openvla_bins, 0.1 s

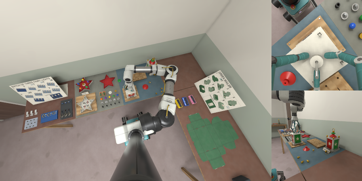R -66 -19 1044, 0 35 94, -60 -75 28, 41, tips 0 -27 199, 23 13 199, -24 14 199. Base. Camera 1134, 0 -36 -93

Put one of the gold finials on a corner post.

129 122 114 128 127 129 61 128 128 128 128 128 128 128 128 128 128 128 128
